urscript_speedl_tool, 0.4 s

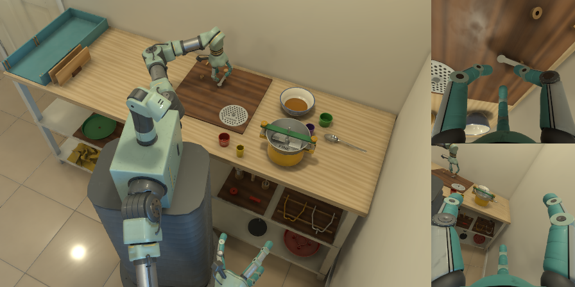R 75 1024 442, 47 10 87, 88 4 -48, 142, tips 0 -82 147, 71 41 147, -71 41 147. L 0 1325 1485, 10 99 9, -49 -3 87, 44, tips 0 30 146, 26 -15 146, -26 -15 146. Base. Camera 1421, -1 78 62, 100 2 0

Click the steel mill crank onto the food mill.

speedl(in_tool([0.000, 0.000, 0.000, 0.00, 0.00, 0.00]), a=5) # right
rq_move(0) # right
set_thumb([0.000, 0.000, 0.000]) # right
set_index([0.000, 0.000, 0.000]) # right
set_middle([0.000, 0.000, 0.000]) # right
speedl(in_tool([0.003, 0.007, 0.010, 0.02, 0.15, -0.10]), a=5) # left
rq_move(177) # left
set_thumb([0.000, 0.000, 0.000]) # left
set_index([0.000, 0.000, 0.000]) # left
set_middle([0.000, 0.000, 0.000]) # left
set_base([0.000, 0.000, 0.000])
